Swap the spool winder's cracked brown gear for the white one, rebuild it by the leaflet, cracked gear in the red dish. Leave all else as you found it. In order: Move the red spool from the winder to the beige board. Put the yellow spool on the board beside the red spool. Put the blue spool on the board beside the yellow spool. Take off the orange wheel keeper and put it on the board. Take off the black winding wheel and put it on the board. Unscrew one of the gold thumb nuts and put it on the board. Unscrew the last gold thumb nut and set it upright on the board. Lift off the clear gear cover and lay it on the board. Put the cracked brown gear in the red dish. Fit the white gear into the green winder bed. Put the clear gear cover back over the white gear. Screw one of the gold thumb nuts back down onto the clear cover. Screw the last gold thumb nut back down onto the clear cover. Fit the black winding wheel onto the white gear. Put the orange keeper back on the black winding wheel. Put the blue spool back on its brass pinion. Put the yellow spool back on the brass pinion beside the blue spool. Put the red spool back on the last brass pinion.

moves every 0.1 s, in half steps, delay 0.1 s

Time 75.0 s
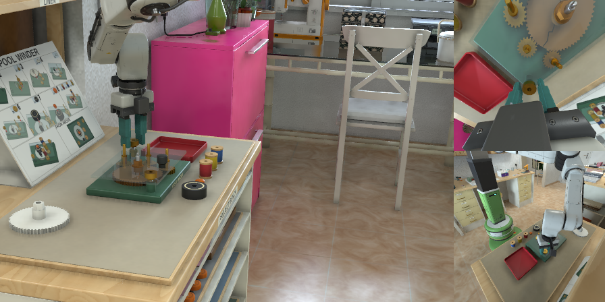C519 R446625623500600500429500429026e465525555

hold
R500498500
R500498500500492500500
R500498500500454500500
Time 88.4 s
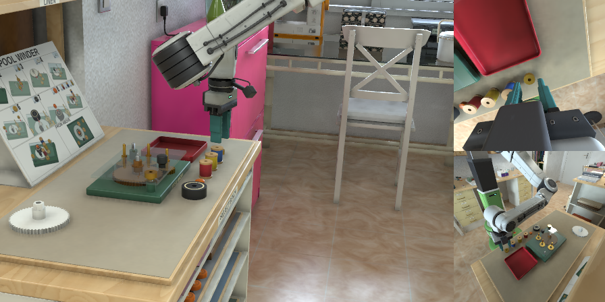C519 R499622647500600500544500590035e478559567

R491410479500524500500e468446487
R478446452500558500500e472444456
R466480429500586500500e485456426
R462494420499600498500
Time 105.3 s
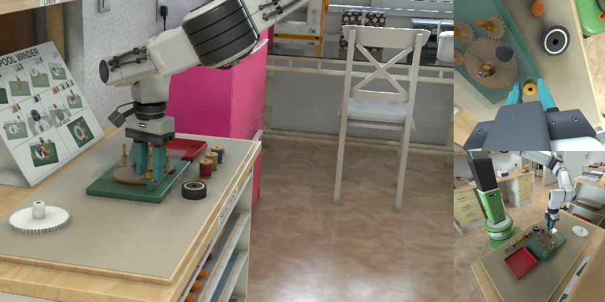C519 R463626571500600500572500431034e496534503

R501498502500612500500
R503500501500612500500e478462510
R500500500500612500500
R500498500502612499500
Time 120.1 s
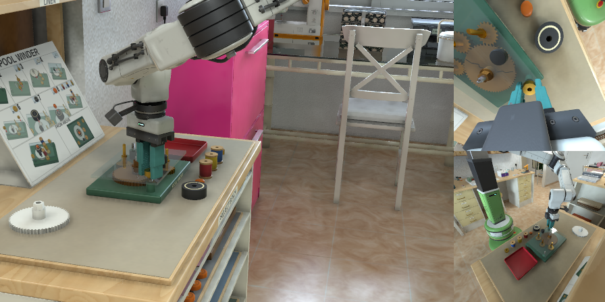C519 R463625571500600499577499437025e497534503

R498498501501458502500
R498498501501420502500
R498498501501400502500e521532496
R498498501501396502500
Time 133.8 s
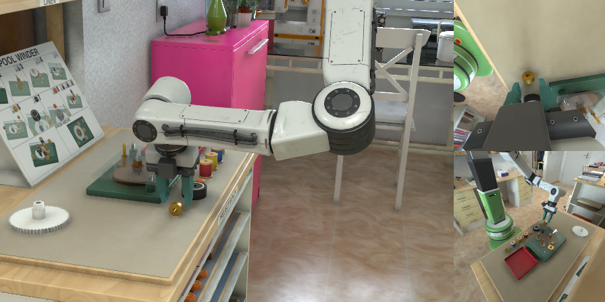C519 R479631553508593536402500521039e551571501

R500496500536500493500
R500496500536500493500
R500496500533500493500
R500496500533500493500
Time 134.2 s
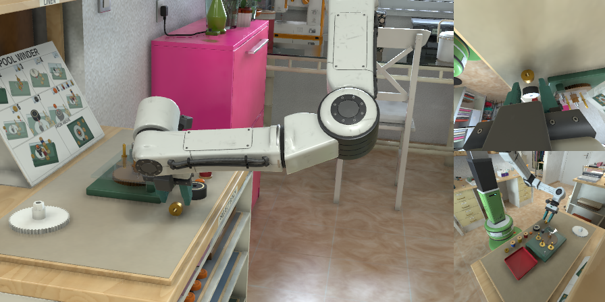C519 R479630553513580559402500521039e552574504

R501494497533500493500
R501494497533500493500
R501494497533500493500
R499494498532500494500
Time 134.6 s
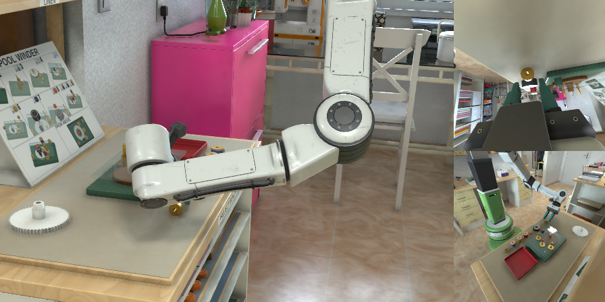C519 R479629552517559579402500521039e550578508

R500496500527500494500
R500496500521500496500
R500498500512500497500
hold
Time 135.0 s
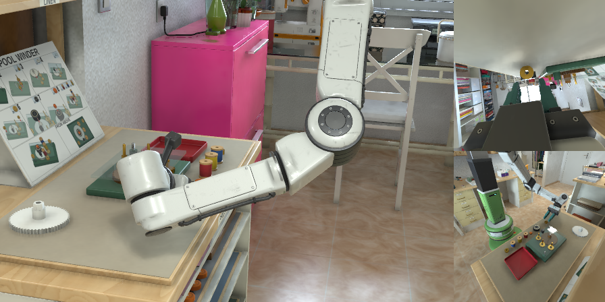C519 R478628552518548586402500521039e547579510

hold
hold
hold
R502514499
R500530500e491500501
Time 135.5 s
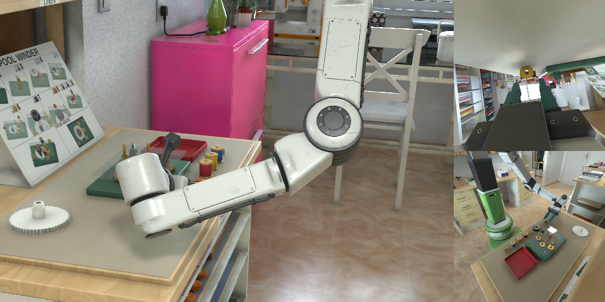C519 R479629552518548586402500521039e547580510

R500532500
R500524500
R500514500
R500508500
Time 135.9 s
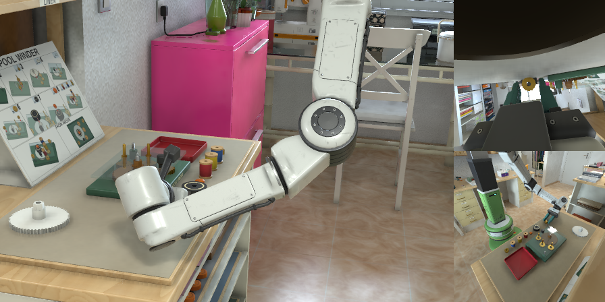C519 R478635552519548586402500521039e545580511

hold
hold
R500498500500500500461
hold
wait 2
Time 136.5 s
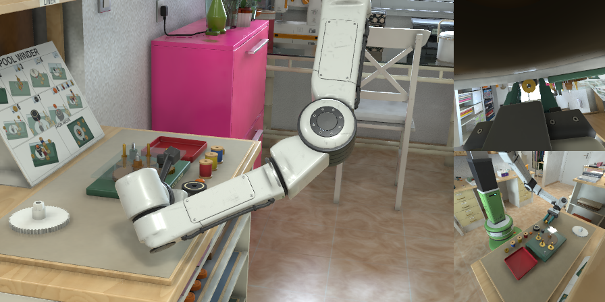C519 R478635552519548586402500521035e545580511

hold
hold
hold
hold
R501484502494500502500
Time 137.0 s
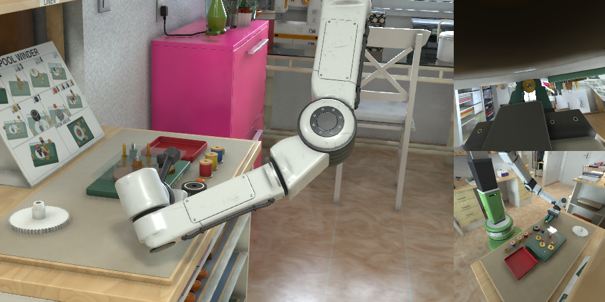C519 R478635552519548586402500521025e545580511

R502470503488500503500
R503476505479500504500
R504490507471500507500
R504498509467500507500
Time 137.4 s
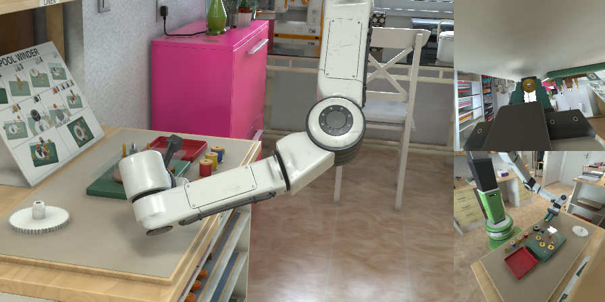C519 R479631552517559579402500521025e550578508

R503502508464500507500
R504504507464500507500e510480479
R504504507465500508500
R504504507465502508500
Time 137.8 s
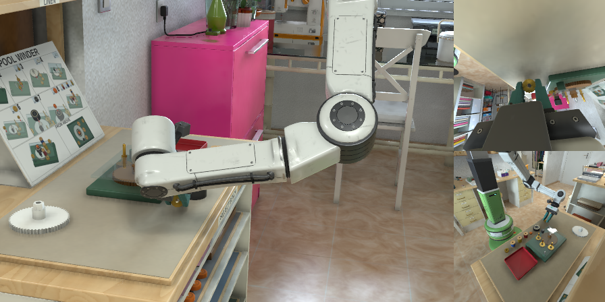C519 R480632554513578561402500521025e553575504

R504504507464502507500
R504504507464500507500
R503502505465500508500
R503502505464500507500
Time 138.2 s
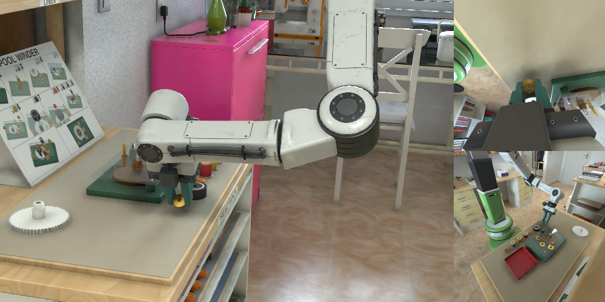C519 R481633556508592538402500522025e551571502

R503500505464500507500
R503500505464500507500
R505500504462500508500
R503500505463500510500
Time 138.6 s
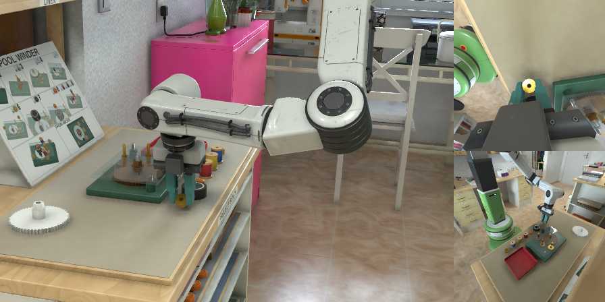C519 R481633557503599511402501521025e545570501

R503498505465500508500e453496504
R503498505464500507500
R503498505464500507500
R504498507464500507500
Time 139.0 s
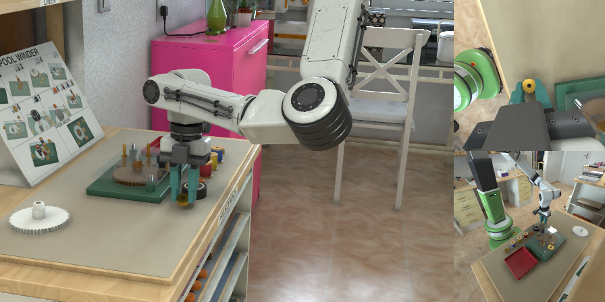C519 R482633558497599484402500521025e535570503

R504498507464500507500
R502504506471500507500
R502512503477500505500
R503510501
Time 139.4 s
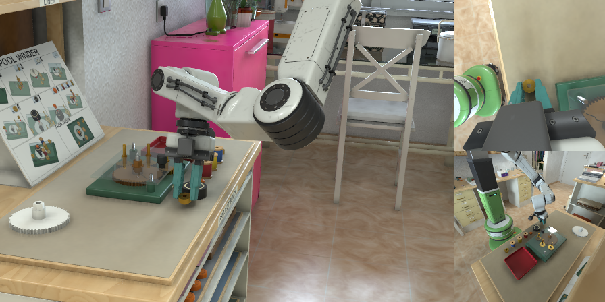C519 R482634559492592462402500521025e526572508

hold
R500498500500500500500
hold
R500500500
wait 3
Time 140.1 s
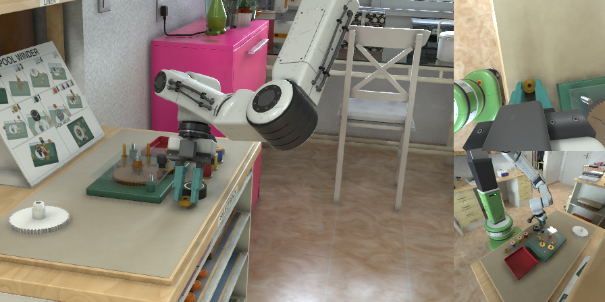C519 R483635559491591459402500521025e525572509

R500504500
R500510500
R500510500
R501506502500500500514
R501502502
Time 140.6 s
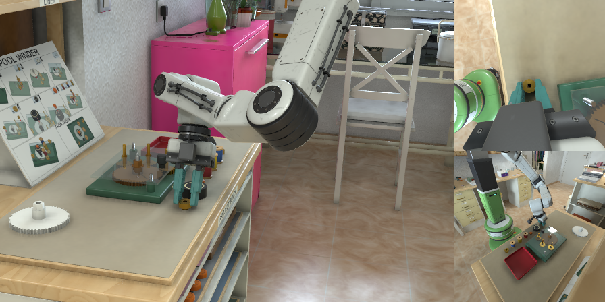C519 R482636559491591459402500521025e526573509

R501502502
hold
hold
hold
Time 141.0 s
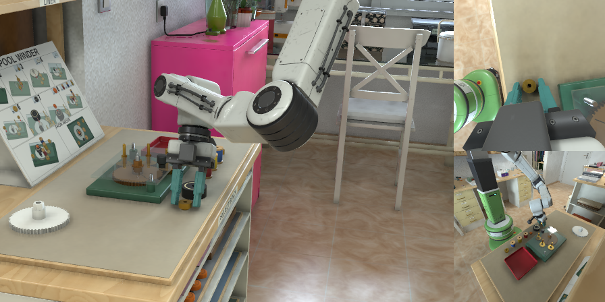C519 R483637559491591459402500521039e526573509

hold
hold
R500478500
R500454500500502500495e486482490
R497432507503502501500e458458482
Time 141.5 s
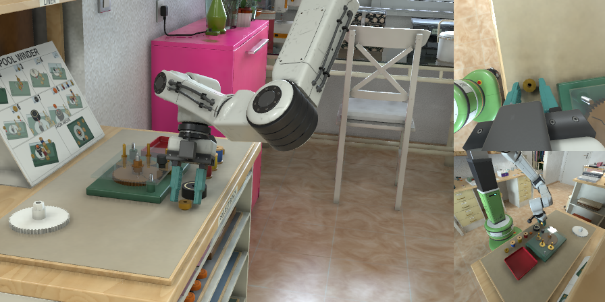C519 R483632559491591459402500522039e525571508

R489420517506504498500e432436480
R481426536514510496500e425432487
R473442553520514494500e427438497
R469466563523516492500e434446505
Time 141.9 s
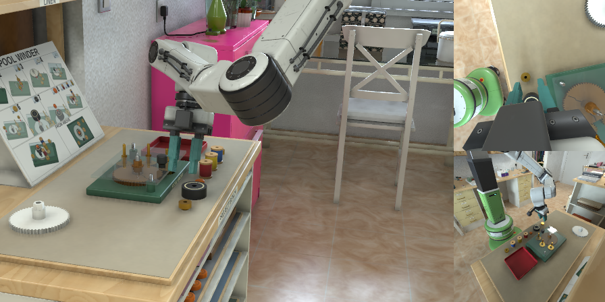C519 R479617566491594468404500528034e510558506

R468484564525516491500e444454510
R469496566527516490500e464478514
R467500567527516490500e479500519
R470506565525516491500
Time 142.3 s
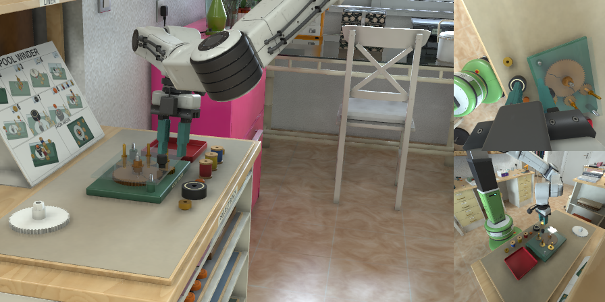C519 R472615580495599487408501539034e500552509

R473508558523516492500
R481508541516512495500
R488506522509506496500
R495506510
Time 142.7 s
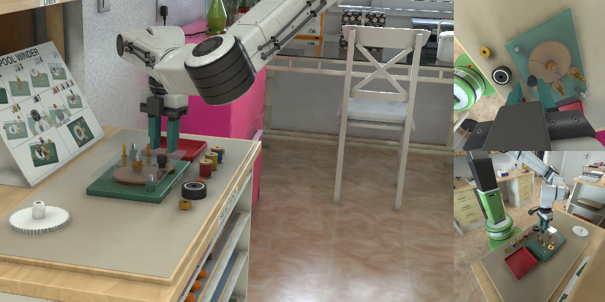C519 R468616589500600499412500547034e499555513

hold
R500502500
R500500500500500500500
R500500500
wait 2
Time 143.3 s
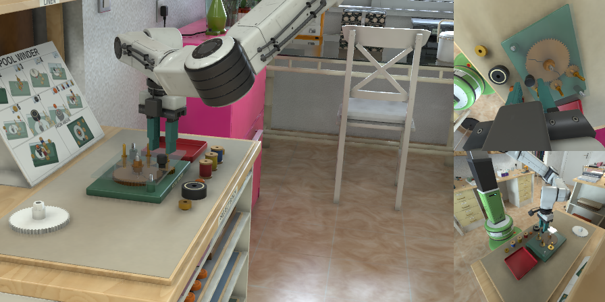C519 R468617590500600500412500547034e499556513

R500514500
R500530500
R501536502
R501534502e503510505
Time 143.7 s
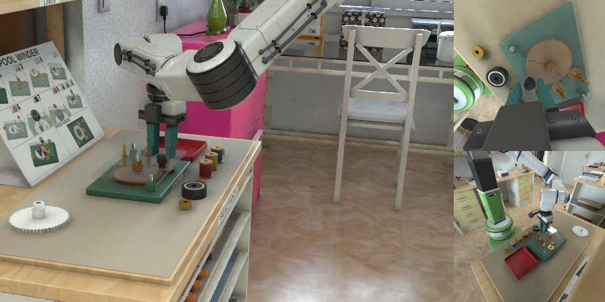C519 R468622590500600500412500547034e500558514

R500524500
R500512500
hold
hold
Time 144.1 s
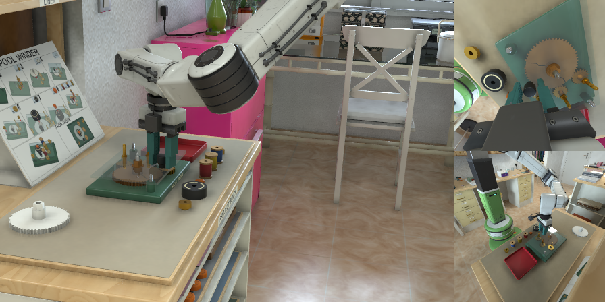C519 R468626590500600500412500547034e500559515

R500500500500500500466
hold
hold
hold
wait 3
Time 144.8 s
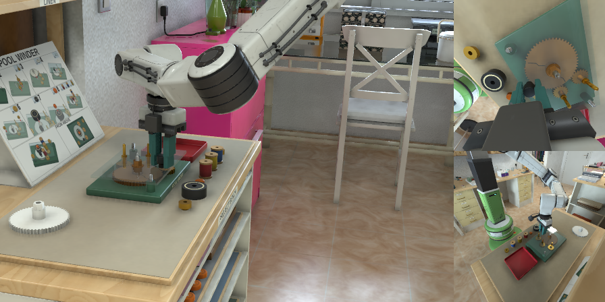C519 R468626590500600500412500547023e500559515

hold
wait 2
R500482500
R500464500
R500450500
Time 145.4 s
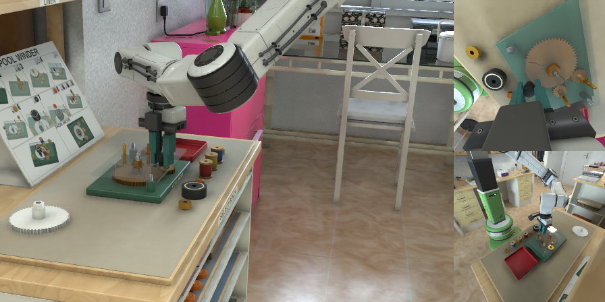C519 R468621590500600499412500547023e500558514

R501444494
R497452462e510470465
R492464424e534464442
R492478403e552466433
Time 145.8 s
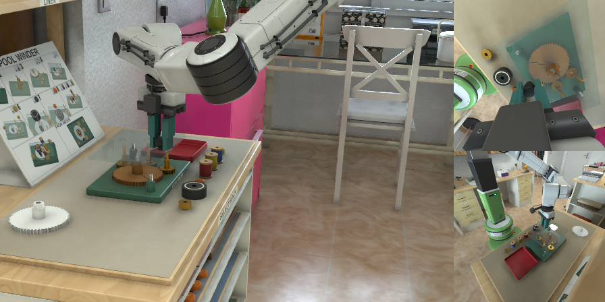C519 R466612579500600500412500548023e502552507

R491488398e560470435
R492494396e563474443
R491496394e564476449
R491500394e563476454
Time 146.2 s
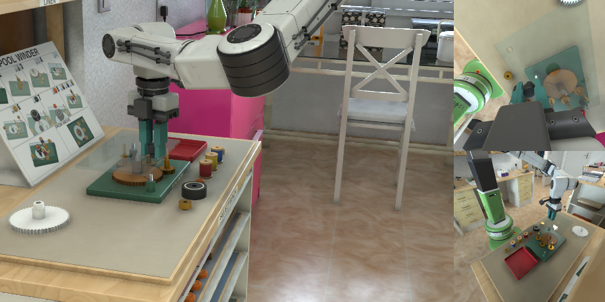C519 R465611560500600500412500548023e515546495

R490506397e559478462
R491514398e556484469
R491524401e551492476
R492542410e543504486
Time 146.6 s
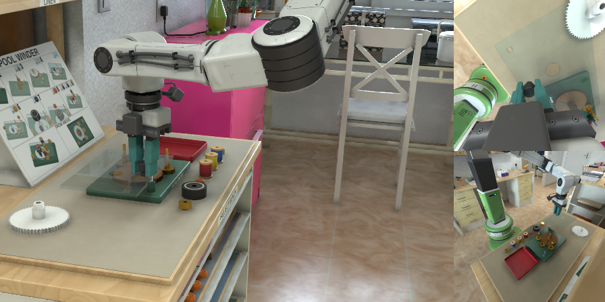C519 R463615538500600500412500548023e527543488

R494560421e533514495
R496572446e522526505
R497572469e512532511
R499552487e505524511
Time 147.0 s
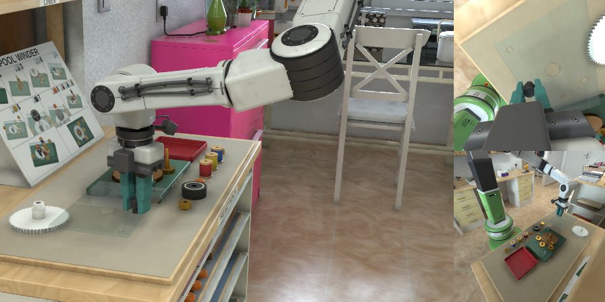C519 R462629525501600500412501547023e532548489

R500526496e503512505
Re503504501
hold
R500496500501500502500
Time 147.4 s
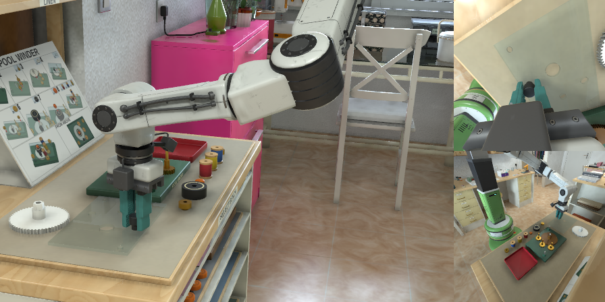C519 R462633524500600499412501548023e532549489

R500498500
hold
R501508502
R501516502
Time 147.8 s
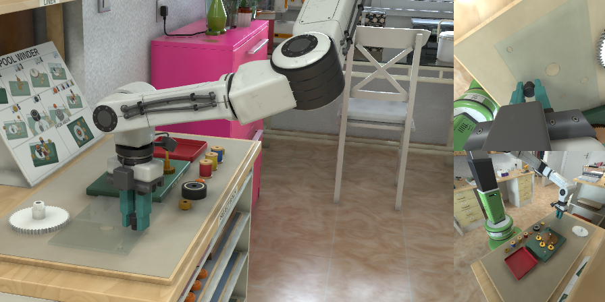C519 R462634524500600500412500548023e532550490

R500512500
R500506500500500500511
hold
hold
